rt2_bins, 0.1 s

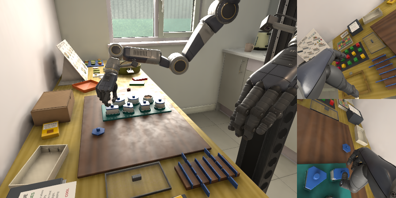R 614 -247 931, 0 0 -100, 65 76 0, 13, tips 18 28 107, 18 67 107, 6 44 72, -10 41 61, -22 40 56. L 432 286 1099, 0 0 -100, -100 0 0, 96, tips 15 12 123, 21 -106 124, 4 -106 125, -13 -107 122, -28 -104 102. Base. Camera 745 477 1278, -36 -84 -41, -92 40 -1

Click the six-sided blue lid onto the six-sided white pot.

0 135 138 130 128 128 118 221 128 128 128 128 128 128 128 128 128 128 128 128 128 128 129 128 128 128 128 128 128 0 128 128 128 128 128 128 128 128 128 128 128 128 128 128 128 128 128 128
